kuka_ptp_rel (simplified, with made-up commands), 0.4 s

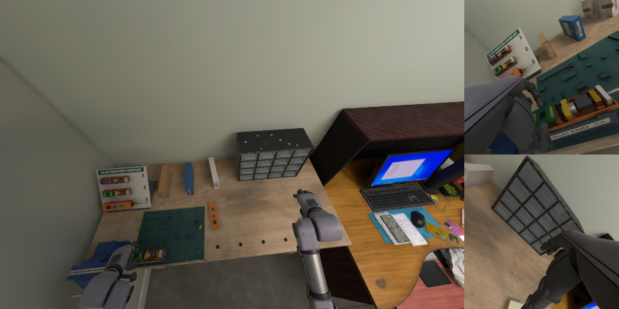R joints -6 6 121 -7 -73 0, 445 -336 1107, 8 -22 -97, 100 -2 9, 96, tips 15 -12 123, 26 105 124, 5 106 125, -16 106 122, -40 102 103. L joints -26 27 103 8 -39 28, 346 427 955, 3 -1 -100, -98 -21 -3, 16, tips 15 -25 108, 23 -66 110, 5 -45 63, -12 -43 55, -28 -41 51. Torso joints 698. Base. Camera 235 -7 1804, 61 -6 -79, -9 -100 0

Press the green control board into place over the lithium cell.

R: PTP_REL {A1 -0.03, A2 0.13, A3 0.06, A4 0.07, A5 -0.05, A6 0.06}
L: PTP_REL {A1 -0.05, A2 -0.57, A3 -0.52, A4 -0.32, A5 0.54, A6 -0.29}
L: GRIP(0.3)
